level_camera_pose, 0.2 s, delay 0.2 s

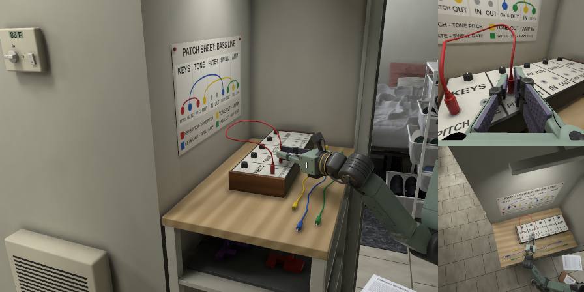R 190 396 1081, -63 8 77, 78 -1 63, 11. Base. Camera 484, -1 32 95, 100 3 0
R548599520437508577578499563011 B500500500

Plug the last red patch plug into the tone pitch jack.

R547602520438510577578499563000
